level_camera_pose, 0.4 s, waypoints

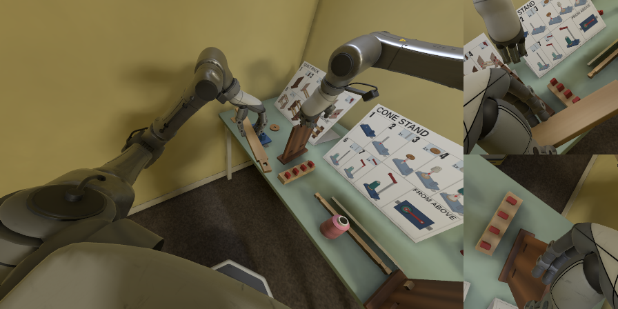R 319 352 477, 57 70 42, -76 65 -6, 30, tips 15 28 134, 25 74 135, 6 74 135, -12 75 132. L 64 362 419, 3 99 -12, -97 0 -23, 30, tips 15 -28 134, 25 -75 135, 7 -75 135, -11 -75 131. Base. Head 23 49. Camera 613, 0 75 66, 100 0 0
R580588369557570542424565494030t500500500i500500500m500500500r500500500 L516591355503599488403500477030t500500500i500500500m500500500r500500500 B500500500 E500500

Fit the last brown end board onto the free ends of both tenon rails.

R579589375547586521413541526030m500499500 L516590355503599488403500477015t499471490i498517496m499508498r500504499
